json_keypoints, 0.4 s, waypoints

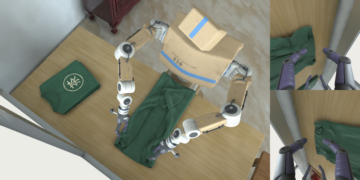R 655 -109 896, 57 28 -77, -81 3 -58, 45, tips 0 -31 146, 0 30 147. L 655 113 896, 57 -28 -77, 81 2 59, 45, tips 0 31 146, 0 -30 147. Base. Camera 818 90 2117, -33 -22 -92, -57 82 1
{"right": {"points": [586.9, -142.3, 989.3, 681.3, -109.8, 915.3, 628.6, -108.0, 877.4], "thumb": [0.0, -31.1, 146.0], "index": [0.0, 30.4, 146.7]}, "left": {"points": [586.7, 146.4, 989.2, 681.1, 114.0, 915.3, 628.6, 112.4, 877.3], "thumb": [0.0, 31.1, 146.0], "index": [0.0, -30.4, 146.9]}, "base": [0.0, 0.0, 0.000]}

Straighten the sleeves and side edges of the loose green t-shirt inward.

{"right": {"points": [583.4, -114.0, 981.6, 682.3, -101.7, 907.2, 633.1, -71.7, 875.7], "index": [0.0, 31.4, 146.7]}, "left": {"points": [582.4, 122.8, 981.2, 681.2, 110.6, 906.5, 631.7, 80.7, 875.0], "thumb": [0.0, 32.1, 146.0], "index": [0.0, -31.3, 146.9]}, "base": [0.2, 0.0, 0.000]}
